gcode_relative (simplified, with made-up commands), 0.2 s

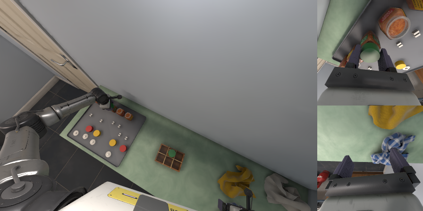R 50 -399 170, 0 0 -100, 0 -100 0, 94. L 418 440 91, 0 0 -100, -94 -34 0, 46. Base. Head 15 69. Camera 214 15 884, 35 9 -93, 26 -97 0

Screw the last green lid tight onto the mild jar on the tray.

T2 G91 G1 X0.0 Y0.0 Z0.0 A-0.1 B0.0 C-19.0 S36.1
